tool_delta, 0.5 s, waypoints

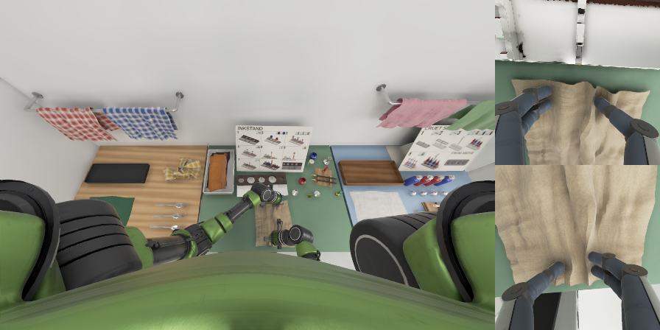R 145 943 50, 1 100 0, 100 -1 0, 36, tips 0 -28 145, 12 24 147, -12 27 146. L 132 943 235, 0 100 0, 100 0 -1, 62, tips 0 33 144, 12 -45 146, -12 -45 146. Base. Head 0 63. Camera 960, 0 89 46, 100 0 0

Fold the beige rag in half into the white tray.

R499499503500500501498t500500500i500499500m500497500 L500501501499500500466t500493500i500517500m500516500 B500501500
